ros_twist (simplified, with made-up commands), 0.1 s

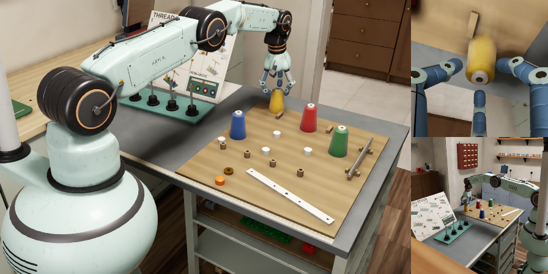R 742 -99 97, 17 -2 -99, 22 98 1, 52, tips 0 -33 146, 29 16 147, -30 18 146. Base. Camera -457 -629 707, 69 49 -53, 57 -82 -2

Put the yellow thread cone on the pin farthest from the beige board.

twist: {linear: {x: 0.001, y: -0.001, z: -0.028}, angular: {x: 0.00, y: 0.00, z: 0.00}}
gripper: {position: 0.044}
thumb: {thumb_x: 0.000, thumb_y: 0.018, thumb_z: 0.000}
index: {index_x: -0.021, index_y: -0.013, index_z: 0.000}
middle: {middle_x: 0.015, middle_y: -0.008, middle_z: 0.000}
cmd_vel: {linear: {x: 0.000, y: 0.000}, angular: {z: 0.00}}
